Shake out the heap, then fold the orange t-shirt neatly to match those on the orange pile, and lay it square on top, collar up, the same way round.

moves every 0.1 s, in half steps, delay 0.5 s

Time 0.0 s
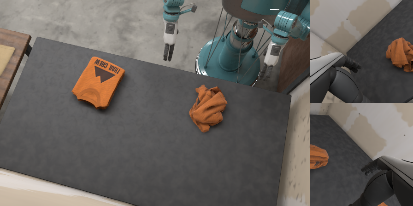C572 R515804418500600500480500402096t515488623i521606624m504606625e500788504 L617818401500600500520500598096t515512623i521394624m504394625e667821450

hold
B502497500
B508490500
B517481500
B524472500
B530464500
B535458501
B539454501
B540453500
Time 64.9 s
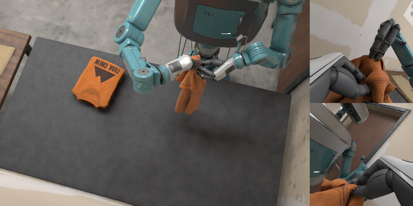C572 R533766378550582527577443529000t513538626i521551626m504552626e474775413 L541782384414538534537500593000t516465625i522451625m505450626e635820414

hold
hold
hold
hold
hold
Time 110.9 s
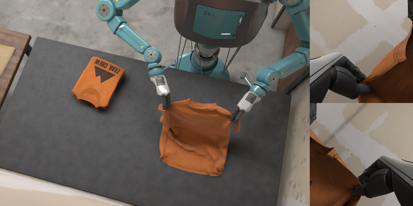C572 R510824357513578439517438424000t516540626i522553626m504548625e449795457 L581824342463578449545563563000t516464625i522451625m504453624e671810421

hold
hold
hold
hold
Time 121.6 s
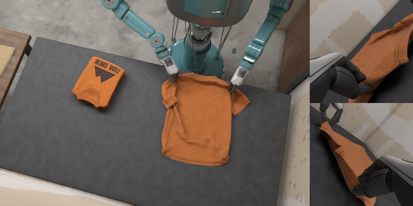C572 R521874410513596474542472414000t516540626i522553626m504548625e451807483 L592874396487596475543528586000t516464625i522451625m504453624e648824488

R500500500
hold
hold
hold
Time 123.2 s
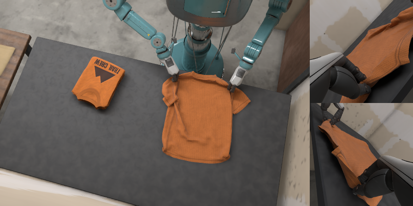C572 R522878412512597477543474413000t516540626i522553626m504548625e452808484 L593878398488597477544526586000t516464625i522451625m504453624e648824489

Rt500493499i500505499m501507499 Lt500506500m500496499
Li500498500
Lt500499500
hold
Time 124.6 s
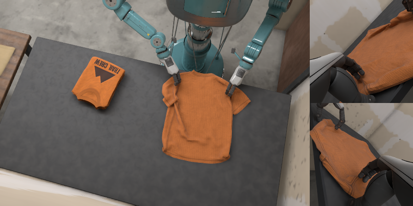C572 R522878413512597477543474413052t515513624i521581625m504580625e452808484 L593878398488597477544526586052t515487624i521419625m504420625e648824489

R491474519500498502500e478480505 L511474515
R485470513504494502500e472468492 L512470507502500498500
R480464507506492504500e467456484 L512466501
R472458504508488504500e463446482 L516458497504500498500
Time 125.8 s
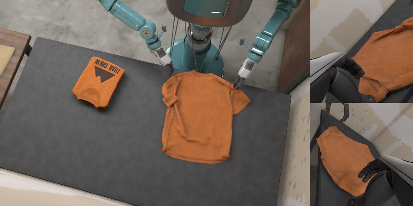C572 R508858420507599486555485418052t515513624i521581625m504580625e435785484 L601858401491598481544521587052t515487624i521419625m504420625e659818489

hold
L500500500
hold
R502502496500502500500t500502500i500499500
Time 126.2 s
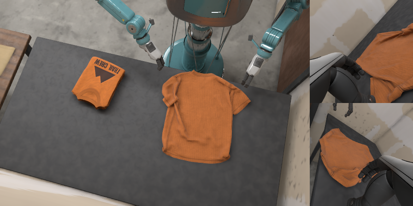C572 R498847421505599492561490421052t515513624i521581625m504580625e430773486 L607847399492598484545518588052t515487624i521419625m504420625e665815485

R505502486502510500500t500510500i500494500m500497500
R506502474502522502500t500502500i500499500m500499500
R508504462502532502500t500511499i500493500m500496500
R513506457504538500500t500497500i500501500m500499500
R513508457504540500500e523528457
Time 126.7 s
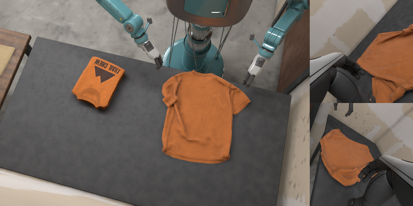C572 R497846422505600493561491421052t515513624i521581625m504580625e429770487 L607846399492598484545518588052t515487624i521419625m504420625e667814483

R511510457504540500500i500502500m500501500
R511510459502540502500i500501500
R510512461502540502500
R512512463504540500500
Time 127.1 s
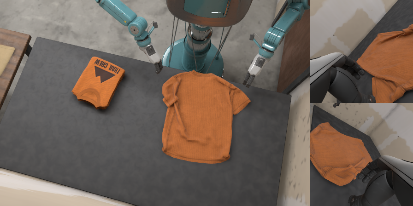C572 R498847415503600494546493412041t515521624i521576625m504577625e431774483 L607846399492598484545518588052t515487624i521419625m504420625e667814483

R512512463504540500500
R512514465504540502500
R510516465502538502500
R510516467502538502500
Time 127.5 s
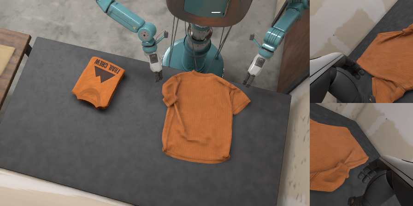C572 R501849406501600496518496402046t515516624i521578625m504578625e437781474 L607846399492598484545518588052t515487624i521419625m504420625e667814483

R510516469502538500500e546520463
R512518469502536500500
R512520469500534500500
R512524469500532502500
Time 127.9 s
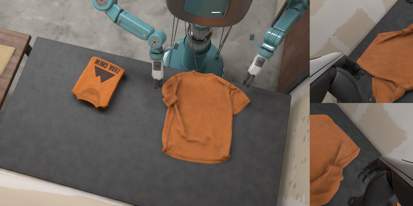C572 R503852399500600499488499401047t515516624i521578625m504578625e445788466 L607846399492598484545518588052t515487624i521419625m504420625e666814483

R512526469500532502500
R514528471498532500500
R514528473498532500500
R512528475500534500500
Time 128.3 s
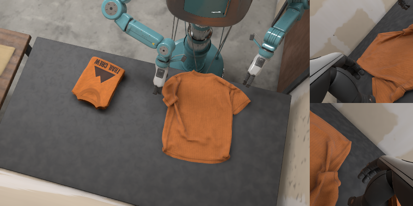C572 R505855392500600501462501408047t515516624i521578625m504578625e455793458 L607846399492598484545518588052t515487624i521419625m504420625e666814483

R509530479500534500500
R507532484498532500500e553510483
R505532490498528502500
R500528494500518502500
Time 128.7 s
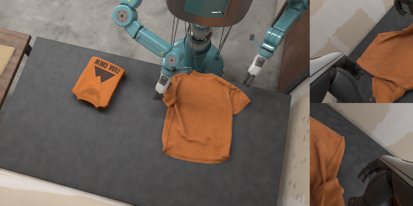C572 R508861385500600500440500420047t515516624i521578625m504578625e466798453 L607846399492598484545518588052t515487624i521419625m504420625e666814483

R500530500500510500500
R500532500
R500532500
R500528500
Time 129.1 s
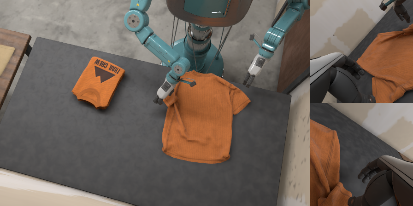C572 R510869381500600500421500439047t515516624i521578625m504578625e481801448 L607846399492598484545518588052t515487624i521419625m504420625e666814483

R500522500
R500520500
R500516502
R500512500
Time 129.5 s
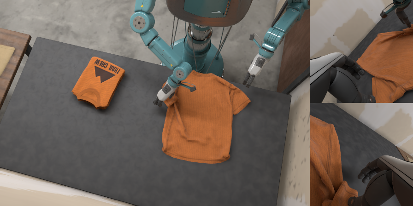C572 R510874381500600500418500442047t515516624i521578625m504578625e485803448 L607846399492598484545518588052t515487624i521419625m504420625e666814483

R500508500
hold
hold
hold
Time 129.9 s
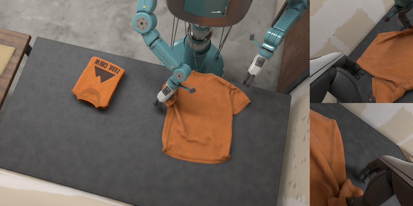C572 R510879381500600500418500442047t515516624i521578625m504578625e487805449 L607846399492598484545518588052t515487624i521419625m504420625e666814483

hold
Rt500501500i500499500m500499500
Rt500505500i500496500m500495500
hold
Ri500496500m500495500
Rt501504500i500496500m500495500
Ri500496500m500495500 L498500500
Rt501504500i500496500m500495500
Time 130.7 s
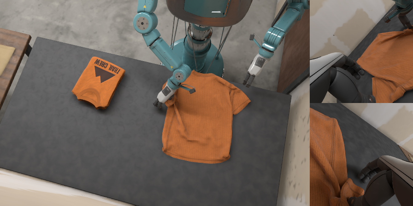C572 R510880381500600500419500442046t515516624i521578625m504578625e488805449 L607846399492598484545518588052t515487624i521419625m504420625e666814483

Ri500496500m500495500
Rt500504500i500496500m500495500
Rt500504500i500496500m500495500
Rt500505500i500496500m500495500
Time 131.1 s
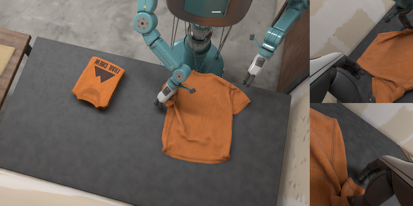C572 R510880381500600500419500442038t515519624i521573625m504572625e488805449 L607846399492598484545518588052t515487624i521419625m504420625e666814483

Ri500496500m500495500
Rt501505500i500496500m500495500
Rt501505500i500496500m500495500
Rt501506500i500496500m500495500
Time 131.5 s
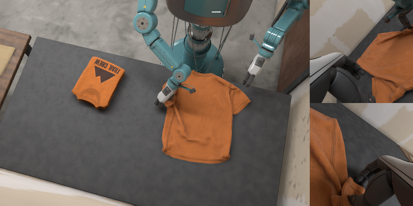C572 R510880381500600500419500442031t515521624i521568625m504565625e488805449 L607846399492598484545518588052t515487624i521419625m504420625e666814483

Rt500506500i500496500m500495500
Rt500506500i500496500m500495500
Rt500506500i500496500m500495500
Rt500506500i500495500m500495500
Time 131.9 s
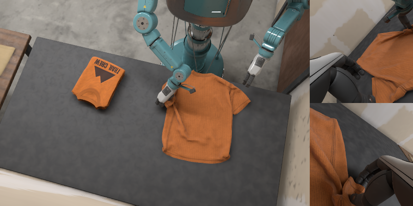C572 R510880381500600500419500442023t515524624i521563625m504559625e488805449 L607846399492598484545518588052t515487624i521419625m504420625e666814483

Rt500507500i500495500m500495500
Rt501507500i500495500
Rt501507500i500495500
Rt501503499i500495499m500498499
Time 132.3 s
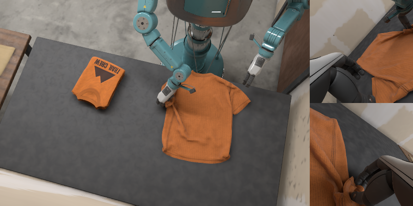C572 R510880381500600500419500442012t515528625i521558625m504553625e488805449 L607846399492598484545518588052t515487624i521419625m504420625e666814483

Rt501507498i500495498
Rt502522492i498488495m501492496
Rt504535484i497481490m501488493
Rt506541479i497476487m501486492
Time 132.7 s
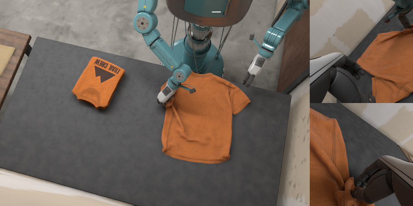C572 R510880381500600500419500442002t514533625i521553626m504548626e488805449 L607846399492598484545518588052t515487624i521419625m504420625e666814483

hold
hold
hold
Rm501486491
hold
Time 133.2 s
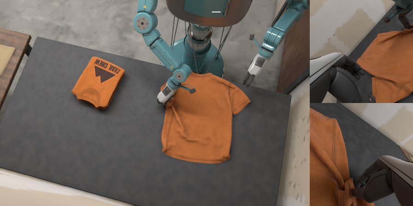C572 R510880381500600500419500442000t515537625i521549625m505547626e488805449 L607846399492598484545518588052t515487624i521419625m504420625e666814483

hold
hold
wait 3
R496498502
R494490504500502500500
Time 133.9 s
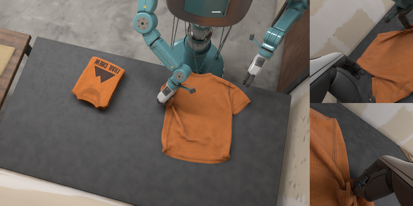C572 R510880381500600500419500442000t513539624i521548625m504547626e488805449 L607846399492598484545518588052t515487624i521419625m504420625e666814483

R492480504500504500500
R490472505500506502500
R485466509500506502500
R483462511500506500500e466488500
R477464515500508500500
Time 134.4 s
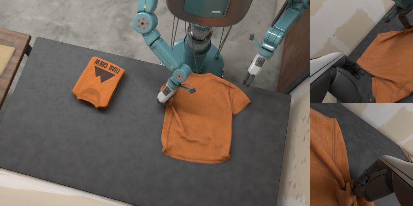C572 R509880381500600500418500442000t513539624i521548625m504548626e487805449 L607846399492598484545518588052t515487624i521419625m504420625e666814483

R475468517502510500500
R477474515502508500500
R479480513500508500500
R481486513500506500500
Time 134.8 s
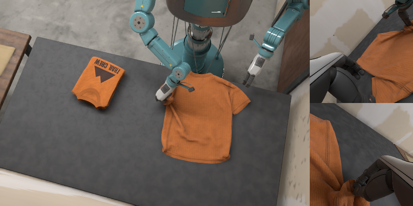C572 R508874382499600500417499445000t513539624i521548625m504548626e483804449 L607846399492598484545518588052t515487624i521419625m504420625e666814483

R487490509500504500500
R492496506
hold
R500500500
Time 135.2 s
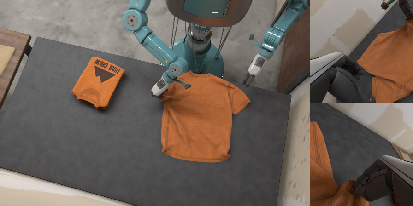C572 R503867385500600500413500450000t513539624i521548625m504548626e476802450 L607846399492598484545518588052t515487624i521419625m504420625e666814483

hold
hold
R498500502500496500500
R496502506500492500500
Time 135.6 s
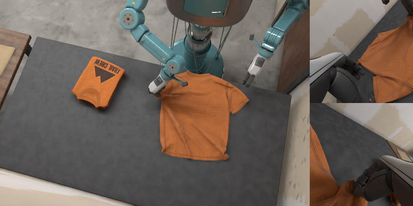C572 R500865387500600500412500453000t513539624i521548625m504548626e473802452 L607846399492598484545518588052t515487624i521419625m504420625e666814483

R492504508500486500500
R490504507500482500500
R490506507500480500500
R492510506500478500500
R494514504502478500500
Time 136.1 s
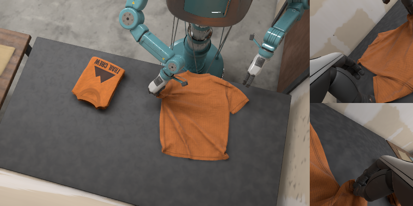C572 R499865388500600500413500451000t513539624i521548625m504548626e473802452 L607846399492598484545518588052t515487624i521419625m504420625e666814483

R496516502502480498500e482494507
R496520502500482498500e486494505
R498524498500484500500
R498534494500490500500t507537480
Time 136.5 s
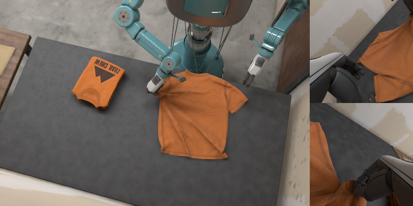C572 R497866389499600500420499440000t513539624i521548625m504548626e468802455 L607846399492598484545518588052t515487624i521419625m504420625e666814483

R498540492500494500500
R498536494
R498526494498498500500
R498514496
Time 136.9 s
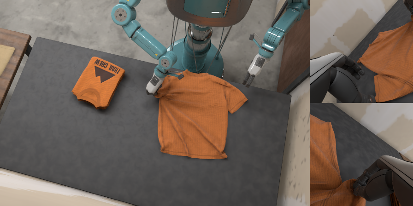C572 R496871389500600501431500428000t513539624i521547625m504548626e464801457 L607846399492598484545518588052t515487624i521419625m504420625e666814483

hold
hold
hold
hold
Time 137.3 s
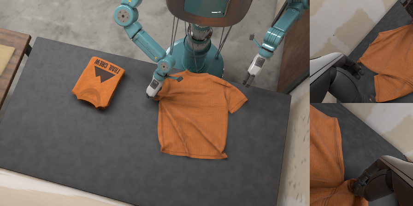C572 R496878388500600500433500426000t513539624i521547624m504548626e467803457 L607846399492598484545518588052t515487624i521419625m504420625e666814483

hold
Rt506534482i497481489m502488493
Rt504516492i499496496m501502497
Rt502490499i500519501m500519500
Rt502476501i500526502m500529502
Rt503471502i499524501m501525500
Rt501481501i499518500
Rt500493500i500508500m501505499
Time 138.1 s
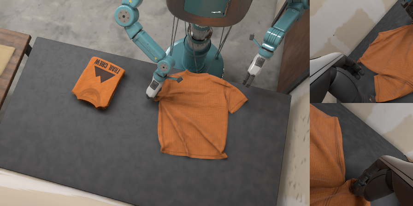C572 R496879388500600500433500426000t513540624i521547624m503548626e467803457 L607846399492598484545518588052t515487624i521419625m504420625e666814483

Ri500503500m500501500
Rt500501500
Rt500501500
hold
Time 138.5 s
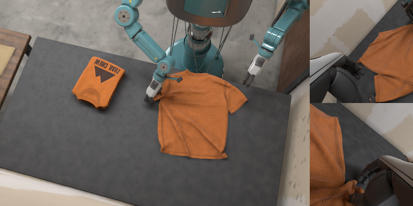C572 R496879388500600500433500426041t515518625i521573626m504576626e467803457 L607846399492598484545518588052t515487624i521419625m504420625e666814483

hold
R500500498
hold
R498498498
hold
R496496498
R494492496
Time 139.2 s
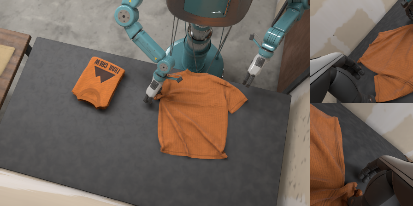C572 R496879388500600500433500426047t515516624i521578626m504578625e467803457 L607846399492598484545518588052t515487624i521419625m504420625e666814483

R492484494
R488476493
R485470491500496500500
R483468491500488500500
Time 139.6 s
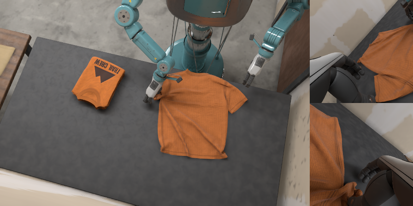C572 R496878387500600500433500426047t515516624i521578626m504578625e467803457 L607846399492598484545518588052t515487624i521419625m504420625e666814483

R480468493502482500500
R480466495502478500500
R478462495500474500500e457466509
R474460494500472500500
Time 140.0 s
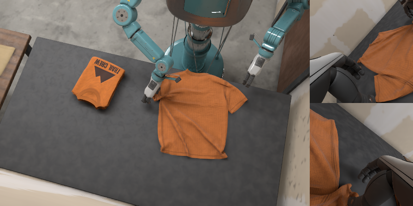C572 R494874386500600500433500426047t515516624i521578626m504578625e465802457 L607846399492598484545518588052t515487624i521419625m504420625e666814483

R470460494500472498500
R468458494500474498500
R468454494500474500500
R466450496500472500500
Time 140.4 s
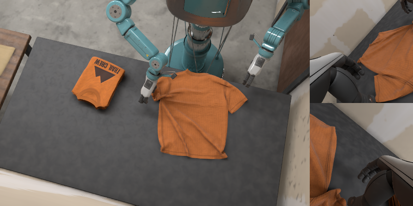C572 R490867384500600501444500417047t515516624i521578626m504578625e459797458 L607846399492598484545518588052t515487624i521419625m504420625e666814483

R466454496500474500500
R470462498500480500500
R480474499500488498500
R490488499
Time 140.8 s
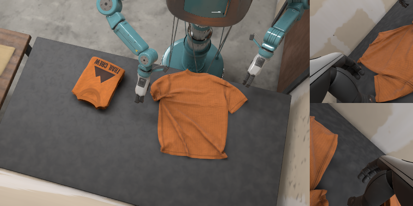C572 R483858383500600500462500407047t515516624i521578626m504578625e450790461 L607846399492598484545518588052t515487624i521419625m504420625e666814483

hold
hold
hold
hold
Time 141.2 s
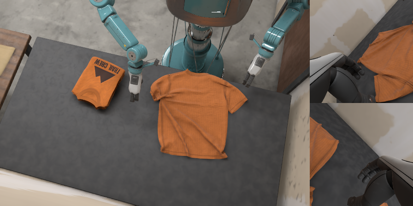C572 R477849383500600500478500402047t515516624i521578626m504578625e443783465 L607846399492598484545518588052t515487624i521419625m504420625e666814483

hold
R500502500
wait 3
B503500500
B513502500
B527504500
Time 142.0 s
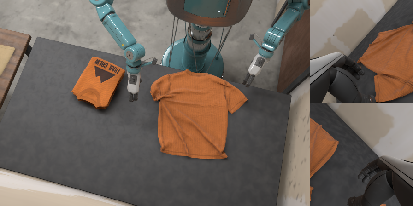C572 R476848382501600500479500402047t515516624i521578626m504578625e442782466 L607846399492598484545518588052t515487624i521419625m504420625e666814483

B541506500
B549507500
B550507500
B545506500
B533504500
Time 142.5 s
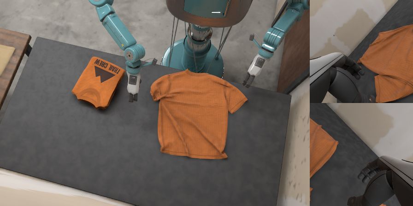C572 R476848381501600500479500402047t515516624i521578626m504578625e441782464 L607846397492598484545518588052t515487624i521419625m504420625e666814481

B518502500
hold
hold
hold
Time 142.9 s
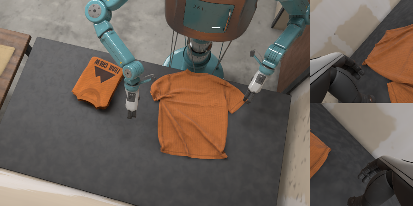C572 R474849360501600500479500402047t515516624i521578626m504578625e440782444 L606846376492598484545517588052t515487624i521419625m504420625e665814461

hold
hold
hold
hold
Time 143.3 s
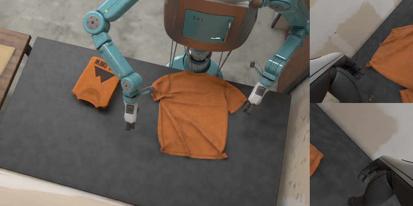C572 R474849349501600500479501402047t515516624i521578626m504578625e439782433 L605846366492598484545517588052t515487624i521419625m504420625e664814451

hold
hold
R510492493500502500500t500494500i500506500m500505500 L493494486502494500500t500506500i500495500m500494500
R521484485500506500500t500490500i500510500m500510500 L484486471504488500500t500508500i500493500m500492500
